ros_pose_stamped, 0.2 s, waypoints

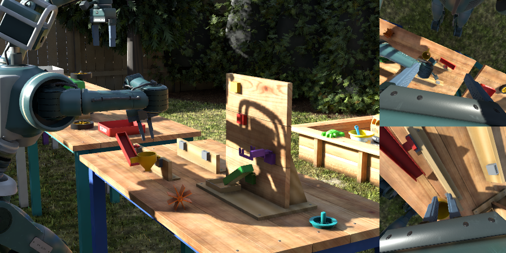R 480 -81 149, 21 -5 -98, 85 -48 21, 22. L 352 -6 498, 0 0 -100, 0 100 0, 110. Base. Camera -640 -1830 594, 59 78 -19, 80 -60 -1
right_pose: {position: {x: 0.4803, y: -0.0806, z: 0.1492}, orientation: {x: 0.856, y: 0.506, z: 0.079, w: 0.075}}
right_gripper: {position: 0.0221}
left_pose: {position: {x: 0.3525, y: -0.0060, z: 0.4984}, orientation: {x: 0.000, y: 1.000, z: 0.000, w: 0.000}}
left_gripper: {position: 0.1100}
base: {forward: 0.0000, left: 0.0000, turn_left: 0.000}

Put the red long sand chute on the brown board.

right_pose: {position: {x: 0.4725, y: -0.0233, z: 0.1376}, orientation: {x: 0.823, y: 0.563, z: 0.051, w: 0.054}}
left_pose: {position: {x: 0.3526, y: -0.0058, z: 0.4984}, orientation: {x: 0.000, y: 1.000, z: 0.000, w: 0.000}}
base: {forward: 0.0000, left: 0.0001, turn_left: 0.000}
